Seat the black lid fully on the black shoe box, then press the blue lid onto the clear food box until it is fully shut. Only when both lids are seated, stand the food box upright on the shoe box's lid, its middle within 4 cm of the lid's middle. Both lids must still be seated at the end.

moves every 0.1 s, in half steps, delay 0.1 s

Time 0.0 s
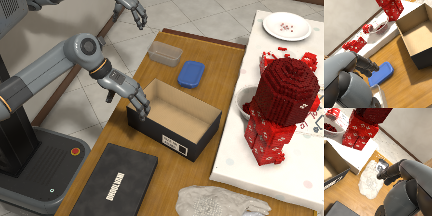C549 R479690419500600500595500469096t517487622i529606624m506607625r482607621e386651367 L470705544500600500405500531096t517513622i529394623m506393625r482393621e369695570

hold
R495500496499502498500 L507498478
R486502490499506498500 L516496445501500502500
R479504483498508497500 L526494414501500504500
R476504480498510497500 L533492392502500506500
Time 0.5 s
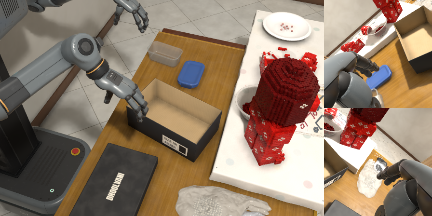C549 R476690417502600499594498465096t517487622i529606624m506607625r482607621e383651366 L473705533498600500405498531096t517513622i529394623m506393625r482393621e377697569

R474504477498510497500 L534492384503500505500
R471504476497512495500 L534490380501500504500
R466504475497514495500 L531490379501500504500
R465504473497514495500 L528490379501502504500
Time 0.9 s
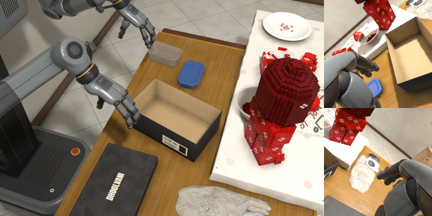C549 R470691412505600497590494457096t517487622i529606623m506607625r482607621e377651363 L481703507494600502405493531096t517513622i529394623m506393625r482393621e399699559

R464504472495514493500 L525490378501502504500
R464504472495514493500 L523490378501500504500
R464504472497514495500 L520490377501500504500
R465506473495514496500e470486489 L518492378501500504500
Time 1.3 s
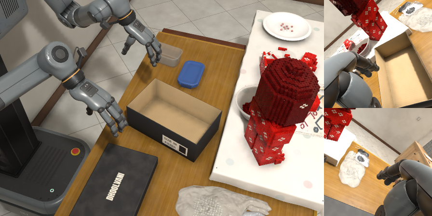C549 R462692405509599493584489448096t517487622i529606623m506607625r482607621e369651360 L486701480490599504405489531096t517513622i529394623m506393625r482393621e416698542

R466506475495514496500e472488490 L515492378501500504500e558474421
R469504476497514495500 L511490376501502504500e565460436
R471504476497512495500 L507490376501502504500e572448446
R472504478498510497500 L505490377501500504500e569438445
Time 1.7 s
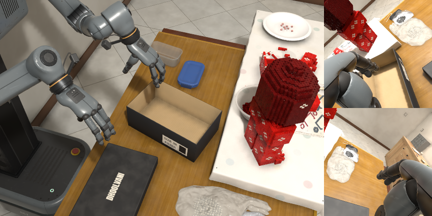C549 R455693400512599489578484440096t517487622i529606623m506607625r482607621e362649358 L488699453486599506406485531096t517513622i529394623m506393625r482393621e431689527

R474504479498510497500 L503492377e564430441
R475502481498510497500 L499492375498500504500e560418439
R474504484498510497500 L495492377499500506500e554408434
R478502481498510497500 L492490379499500506500e543400424
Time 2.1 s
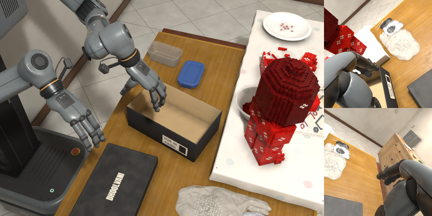C549 R449693395514598486573480434096t517487622i529606623m506607625r482607621e356646357 L488697426482598507407481530096t517513622i529394623m506393625r482393621e444671512

R479504483498508497500 L488490384499500506500e517412415
R480502485496508498500 L488490391498500504500e487430404
R481502486496508498500 L485492401498500504500e470438407
R484500487498506497500 L484494414498500504500e465434415
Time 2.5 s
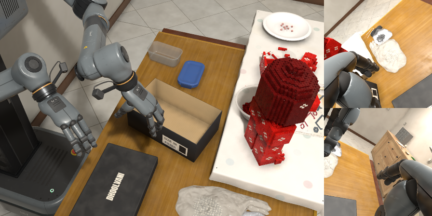C549 R445694392515597483568477430096t517487622i529606623m506607625r482607621e353645357 L486695402479597508407477530096t517513622i529394623m506393625r482393621e443653491

R486502490499506498500 L487496429e462438427
R487502492499506498500 L489496442498500501500e450442428
R491502494 L493496461e454460447
R495500496 L498496482
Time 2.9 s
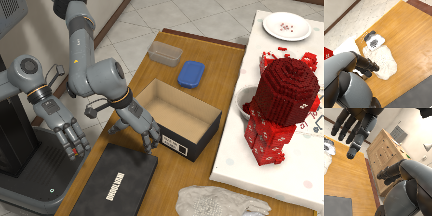C549 R442695390516597482565476428096t517487622i529606623m506607625r482607621e350644357 L483694389477597509408476530096t517513622i529394623m506393625r482393621e433640476

hold
hold
L501502502498500501500
hold
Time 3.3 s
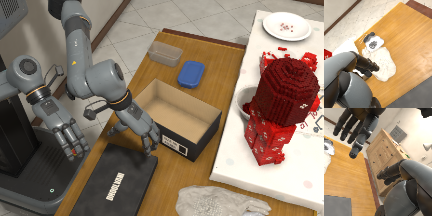C549 R442694390516597482565476428096t517487622i529606623m506607625r482607621e350644357 L483694389477597508408476530096t517513622i529394623m506393625r482393621e433640476

hold
R498506501 L499506498
R501516502e500520500 L500516500e500516500
R501526502e500532500 L500526500e502530503
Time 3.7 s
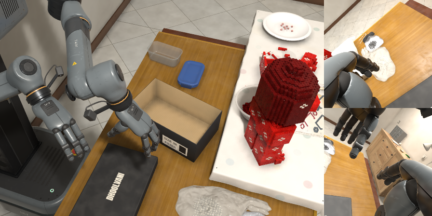C549 R442696390516597482565476428096t517487622i529606623m506607625r482607621e350645357 L483696389477597508408476530096t517513622i529394623m506393625r482393621e432642475

R500536500e500540500 L501536502e501538502
R500542500e498542501 L500542500e497540499
R500552500e501546502 L498552501e496544498
R500544500e500542500 L500544500e497540499
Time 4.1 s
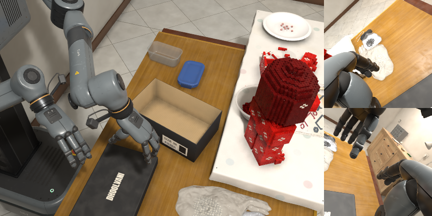C549 R442706390516597482565476428096t517487622i529606623m506607625r482607621e350655357 L483706389477597508408476530096t517513622i529394623m506393625r482393621e432651475

R500540500e500540500 L500540500e500540500
R500540500e500540500 L500540500e500540500
R500542500e500542500 L500542500e500542500
R500540500e500542500 L500540500e500542500
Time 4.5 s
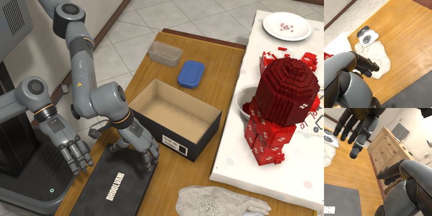C549 R442715390516597482565476428096t517487622i529606623m506607625r482607621e350664357 L483715389477597508408476530096t517513622i529394623m506393625r482393621e432660475

R500538500e500540500 L500538500e500542500
R498542501e500542500 L500544500e500544500
R498544501e500546500 L500546500e500544500
R500544500e500544500 L500544500e500544500
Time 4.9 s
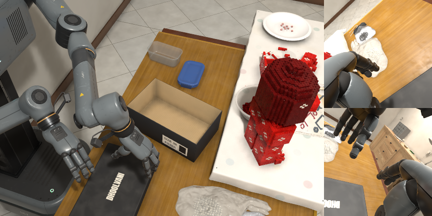C549 R442725390516597482565476428096t517487622i529606623m506607625r482607621e350673357 L483724389477597508408476530096t517513622i529394623m506393625r482393621e432669475

R500546500e503546501 L500544500e500546500
R500544500e500544500 L498544501e501546502
R500542500e500544500 L500542500e500544500
R500542500e500544500 L501542502e500542500
